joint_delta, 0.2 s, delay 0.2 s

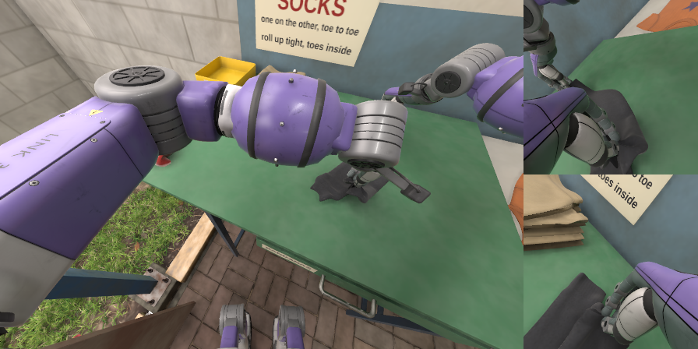R joints 115 64 -91 86 68 -52 35, 622 -368 884, 0 0 -100, 100 -7 0, 0, tips 16 42 122, 21 57 125, 4 56 124, -12 53 122. L joints 114 -3 -93 101 51 -67 59, 397 -231 885, 0 0 -100, -62 78 0, 0, tips 16 -45 122, 21 -58 125, 4 -55 124, -12 -53 121. Torso joints 367. Base. Head 0 55. Camera 177 0 1235, 57 0 -82, 0 -100 0

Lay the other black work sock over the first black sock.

R476456498477466514539500t501510496i499491497m500499499r500500500 L480542483511483524482501t501490496i499509497m500501500r500500500 B500500500
